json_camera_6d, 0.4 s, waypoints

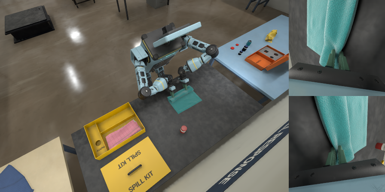R 294 0 1342, 32 83 45, 40 31 -86, 9. L 440 -79 1381, 34 83 44, -40 -29 87, 12. Base. Camera 1973, -6 -53 -85
{"right": {"position": [0.294, 0.000, 1.342], "rotation": [0.858, -0.458, 0.233, 0.399, 0.308, -0.863], "gripper": 0.009}, "left": {"position": [0.440, -0.079, 1.381], "rotation": [-0.854, 0.465, -0.233, -0.397, -0.294, 0.869], "gripper": 0.012}, "base": [0.000, 0.000, 0.000]}

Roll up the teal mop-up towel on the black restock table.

{"right": {"position": [0.263, -0.048, 1.362], "rotation": [0.860, -0.451, 0.237, 0.464, 0.500, -0.732], "gripper": 0.007}, "left": {"position": [0.410, -0.127, 1.402], "rotation": [-0.854, 0.467, -0.230, -0.465, -0.487, 0.739], "gripper": 0.010}, "base": [0.000, 0.000, 0.000]}
